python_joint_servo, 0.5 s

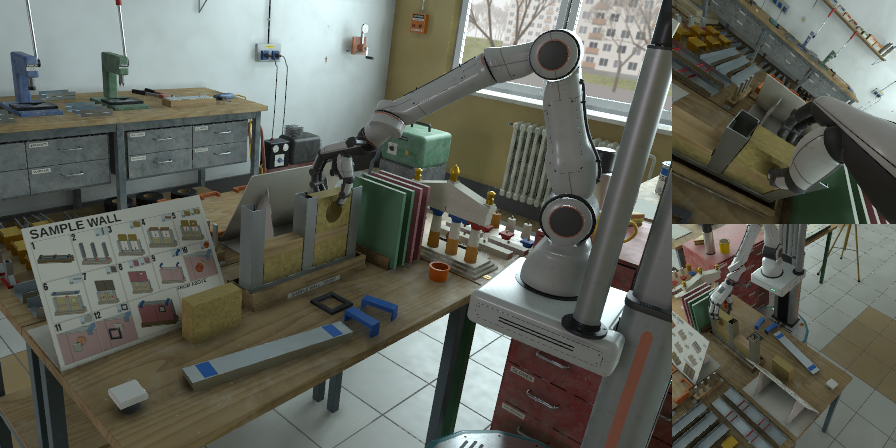R joints -11 11 114 -45 20 47, 677 96 247, 11 0 -99, 99 -11 10, 62, tips 21 25 176, 34 108 178, 9 108 178, -14 58 92, -30 55 83. Torso joints 524. Base. Camera -251 1315 759, 55 -75 -36, -78 -62 9
arm.servo_j([-0.191, 0.185, 1.992, -0.789, 0.349, 0.823])
arm.gripper.move(0.062)
arm.move_thumb(0.021, 0.025, 0.176)
arm.move_index(0.034, 0.108, 0.178)
arm.move_middle(0.009, 0.108, 0.178)
arm.move_ring(-0.014, 0.058, 0.092)
arm.move_little(-0.030, 0.055, 0.083)
torso.move(0.524)
base.move(0.000, 0.000, 0.000)

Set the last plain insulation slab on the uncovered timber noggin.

arm.servo_j([-0.221, 0.114, 1.943, -0.675, 0.479, 0.648])
arm.move_thumb(0.021, 0.024, 0.176)
arm.move_index(0.034, 0.107, 0.178)
arm.move_ring(-0.014, 0.057, 0.094)
arm.move_little(-0.030, 0.055, 0.085)
